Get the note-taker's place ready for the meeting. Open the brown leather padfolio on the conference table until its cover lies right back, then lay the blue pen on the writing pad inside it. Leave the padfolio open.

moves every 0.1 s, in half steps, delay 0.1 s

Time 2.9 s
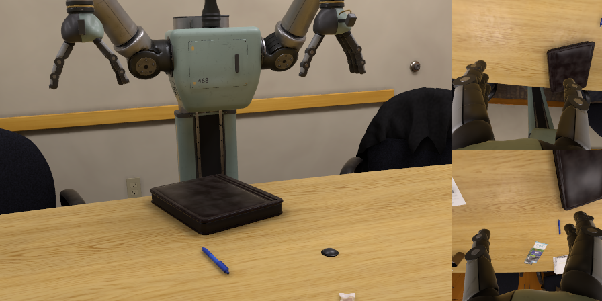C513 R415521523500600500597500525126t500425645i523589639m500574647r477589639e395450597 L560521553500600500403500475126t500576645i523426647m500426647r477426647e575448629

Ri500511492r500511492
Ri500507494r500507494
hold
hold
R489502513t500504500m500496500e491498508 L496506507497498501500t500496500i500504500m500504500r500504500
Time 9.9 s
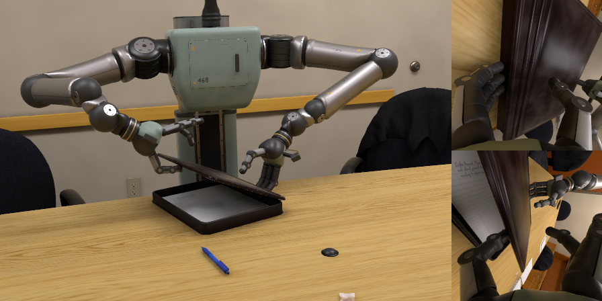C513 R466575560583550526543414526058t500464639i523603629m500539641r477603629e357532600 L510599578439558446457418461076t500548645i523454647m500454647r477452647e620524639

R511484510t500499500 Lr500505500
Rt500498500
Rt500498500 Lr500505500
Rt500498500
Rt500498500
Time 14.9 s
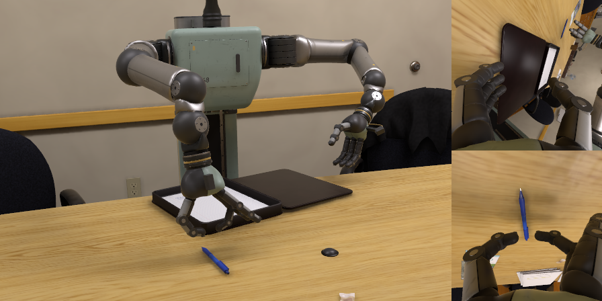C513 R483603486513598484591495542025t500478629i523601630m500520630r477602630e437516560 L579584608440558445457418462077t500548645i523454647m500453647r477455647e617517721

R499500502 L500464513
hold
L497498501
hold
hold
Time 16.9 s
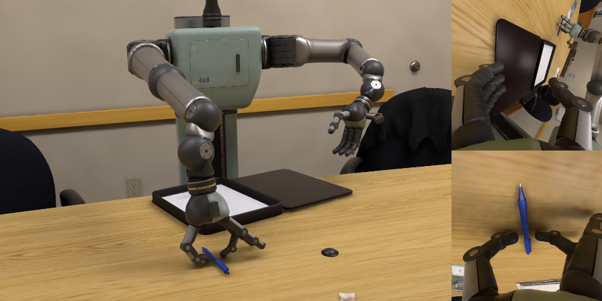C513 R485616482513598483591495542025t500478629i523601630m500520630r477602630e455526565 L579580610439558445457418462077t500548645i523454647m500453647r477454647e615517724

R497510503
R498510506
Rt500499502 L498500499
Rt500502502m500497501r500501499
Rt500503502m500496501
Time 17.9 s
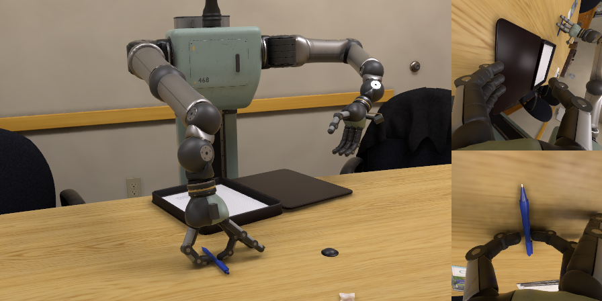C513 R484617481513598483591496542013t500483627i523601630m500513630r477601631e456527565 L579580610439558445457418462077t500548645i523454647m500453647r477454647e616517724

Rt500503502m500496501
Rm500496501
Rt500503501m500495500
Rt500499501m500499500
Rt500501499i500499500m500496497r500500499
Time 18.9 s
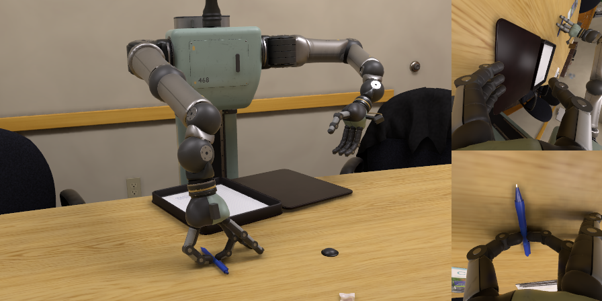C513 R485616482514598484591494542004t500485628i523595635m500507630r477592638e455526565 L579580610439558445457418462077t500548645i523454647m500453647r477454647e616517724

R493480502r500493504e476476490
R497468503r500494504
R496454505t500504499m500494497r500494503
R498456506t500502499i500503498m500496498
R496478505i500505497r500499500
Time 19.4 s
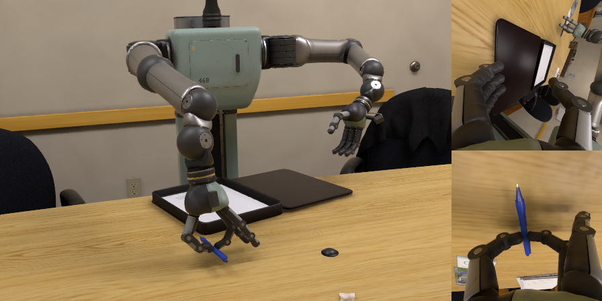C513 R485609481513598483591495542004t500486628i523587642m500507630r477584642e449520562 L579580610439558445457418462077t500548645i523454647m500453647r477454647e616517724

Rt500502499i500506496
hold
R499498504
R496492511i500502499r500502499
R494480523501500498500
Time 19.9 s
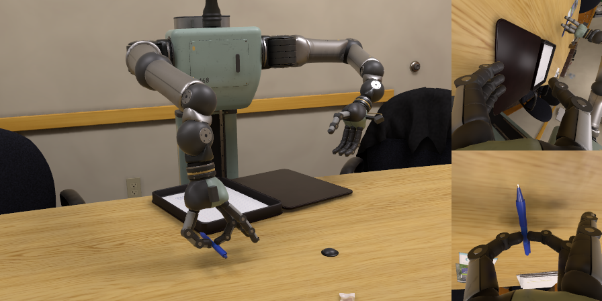C513 R485607482513598483591495542005t500485628i523592638m500508631r477584642e448518562 L579580610439558445457418462077t500548645i523454647m500453647r477454647e615517724

R493466538
R491460556501500496500
R490460573
R490464585503500497500t500503499m500495497r500499500
R491472594504500495500t500504499i500500499m500494497r500497501
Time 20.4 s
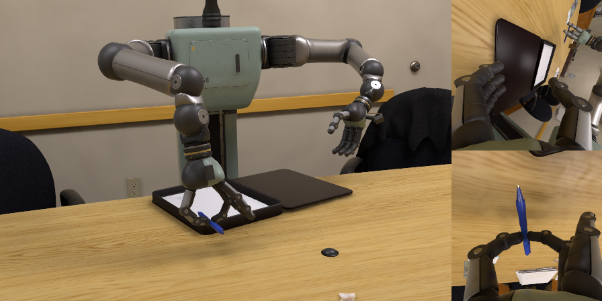C513 R483598498515597484591493541005t500485628i523591638m500508631r477586641e421510560 L579580610439558445457418462077t500548645i523454647m500453647r477454647e615517724

R490478598504500495500t500504498i500499500m500493496r500495502
R490484598504498495500t500505498i500499501m500492496r500495503e432496513
R490490598t500505497m500491495e440496513
R490494598503500497500i500502499r500497502e449498514
R490500598504500495500t500506497m500490495
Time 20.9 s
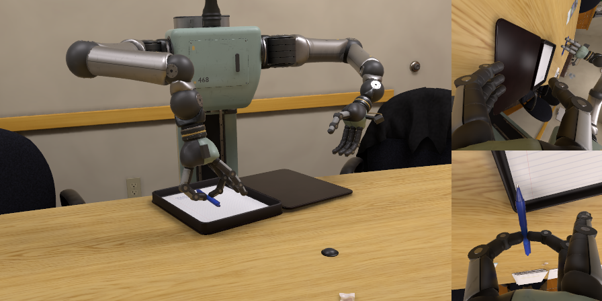C513 R481594524519597485590488541004t500486628i523588641m500507631r477580644e402509564 L579580610439558445457418462077t500548645i523454647m500453647r477454647e616517724

R490504598r500498501
R488510597503500497500
R488516595504500495500t500505497m500492495
R489522594t500505498m500493496
R491530588503498497500t500503499m500496498r500501499e480514508
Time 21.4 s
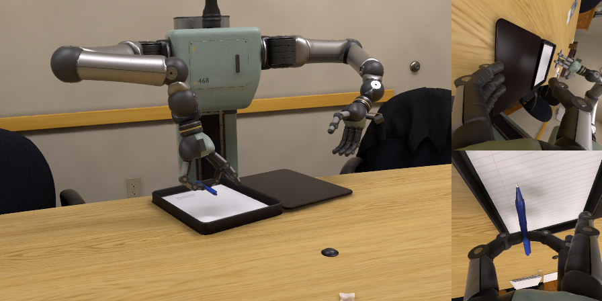C513 R479597550523596487590484541004t500486629i523589640m500507631r477578645e391513568 L579580610439558445457418462077t500548645i523454647m500453647r477454647e616517724

R492536571503498497500i500502498r500504498
R493538551503500497500i500503498r500506497
R495542532m500495497r500506497
R499540516501500498500i500500499
R498534506i500501499
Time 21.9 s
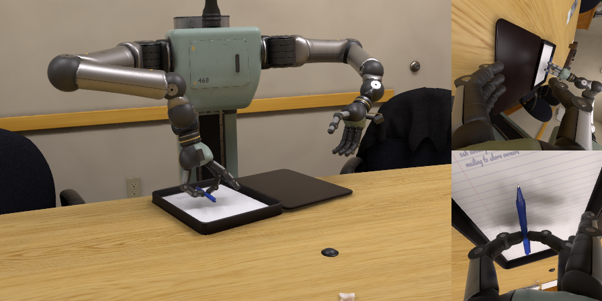C513 R478607562525596489589481541004t500486629i523591639m500508631r477584642e389519569 L579580610439558445457418462077t500548645i523454647m500453647r477454647e616517724

R497526501
R497518501i500497502r500502499
R499512502i500497502
R499508502
R497504501
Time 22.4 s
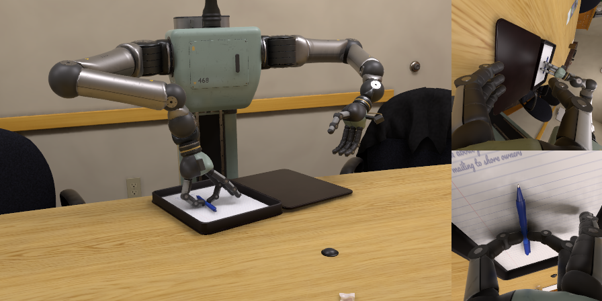C513 R478612563525596489589481541004t500486629i523589640m500508631r477586641e389522569 L579580610439558445457418462077t500548645i523454647m500453647r477454647e616517724

R497504501i500499501
Rt500504498i500498501m500493496r500498501
Ri500497502r500496502
Rt500505498m500491495r500495503
Rt500502499i500500501m500495498r500499501
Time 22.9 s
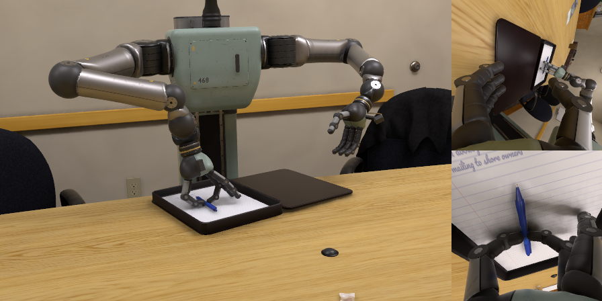C513 R478612563525596489589481541004t500486628i523587641m500508631r477583643e389522569 L579580610439558445457418462077t500548645i523454647m500453647r477454647e616517724

R499502502t500500501i500502499m500500501r500503499
Rt500499500i500501499m500501500r500503498
Rt500499500i500502498
Rt500498500i500504497m500501499
Ri500504498 L497498501
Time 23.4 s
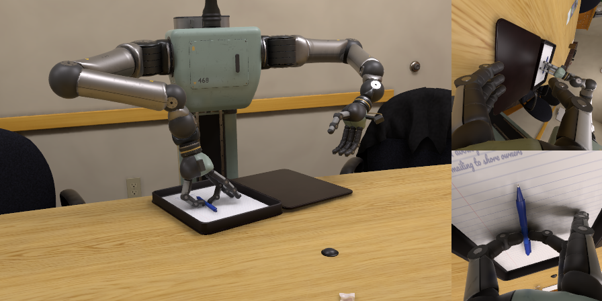C513 R478613563525596489589481541007t500485627i523585642m500510632r477585642e390522569 L579580610439558445457418462077t500548645i523454647m500453647r477454647e616517724

Rt500493501i500506496m500505499r500502499
Rt500489502m500510499r500509494
Rt500488502i500509493m500508499r500512492
Rt500489503i500511491r500512492
Rt500491503i500509493r500509493
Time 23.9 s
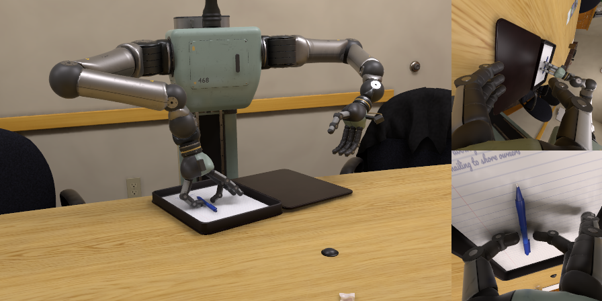C513 R479612563525596489589481541022t500479627i523593637m500518631r477594636e390522569 L579580610439558445457418462077t500548645i523454647m500453647r477454647e616517724

Rt500492503i500507494r500505495
R496500501t500493504
R496494501r500504496
R496482501t500495504r500504496
R496466501t500498503i500501499
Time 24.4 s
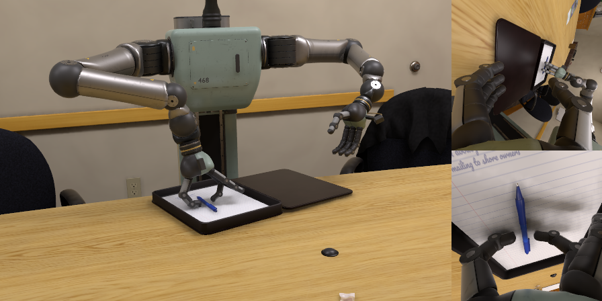C513 R478611563525596489589482541030t500472630i523602630m500519630r477598633e390521569 L579580610439558445457418462077t500548645i523454647m500453647r477454647e616517724

R497448501t500504500
R497434503t500507498
R492424499t500508498r500504496e490454505 Le501498498
R477418494e475450512
R458424486e458458524 Le503498497
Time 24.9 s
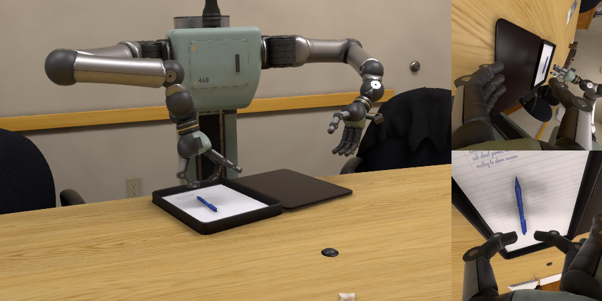C513 R476592562526596488589481541023t500478629i523602629m500519630r477597634e386511571 L579580610439558445457418462077t500548645i523454647m500453647r477454647e616517724

R439438479e442474535
R427452473e436482544 L497498501500500500500
R419466472r500504496e434478551
R425474472e441478549
R438482477e455492539
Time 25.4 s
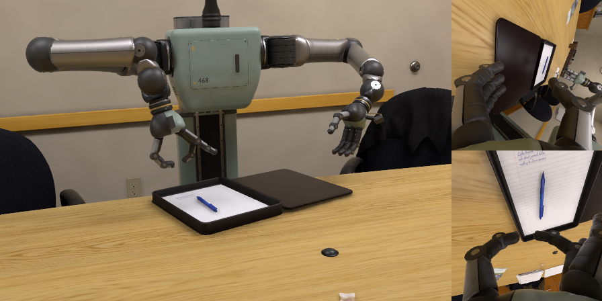C513 R459581556526596489589481541022t500479629i523602629m500519630r477597634e372506580 L579580610439558445457418462077t500548645i523454647m500453647r477454647e616516724

R458490486e473500524
R481494494r500504497e490498509
hold
hold
Rr500504496
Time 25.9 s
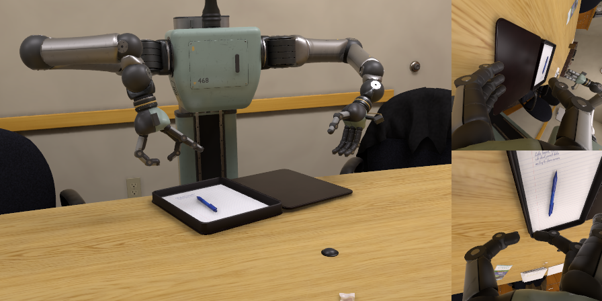C513 R452579553526596489589481541021t500480629i523602629m500519630r477599632e366504587 L579580610439558445457418462077t500548645i523454647m500453647r477454647e616516724

hold
Rr500504497
R500500500r500502498
Rr500504497
hold
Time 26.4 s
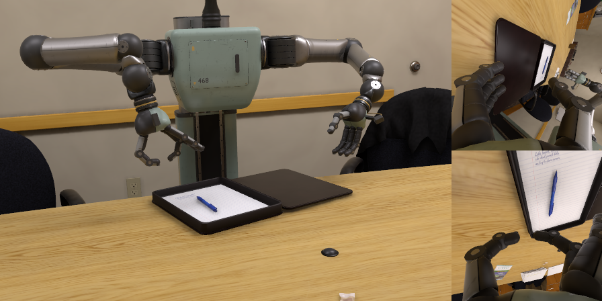C513 R452579552525596489589481541021t500480629i523602629m500519630r477602630e366504586 L579580610439558445457418462077t500548645i523454647m500453647r477454647e616516724

R499500502r500501499
hold
Rr500501499
hold
hold
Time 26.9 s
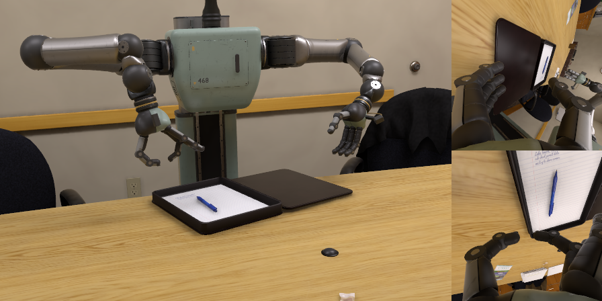C513 R452579553525596489589481541021t500480629i523602629m500519630r477601631e366504586 L579580610439558445457418462077t500548645i523454647m500453647r477454647e616516724

hold
hold
hold
hold
hold
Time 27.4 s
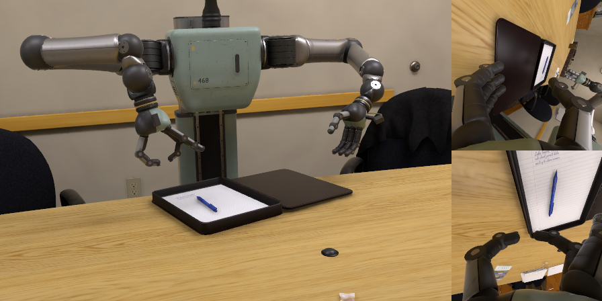C513 R452579553525596489589481541021t500480629i523602629m500519630r477601631e366504586 L579580610439558445457418462077t500548645i523454647m500453647r477454647e616516724

hold
hold
hold
hold
hold
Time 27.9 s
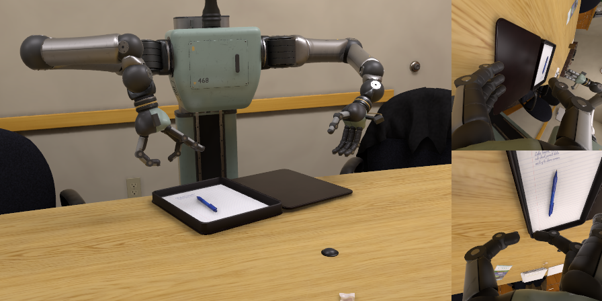C513 R452579553525596489589481541021t500480629i523602629m500519630r477601631e366504586 L579580610439558445457418462077t500548645i523454647m500453647r477454647e616516724

done
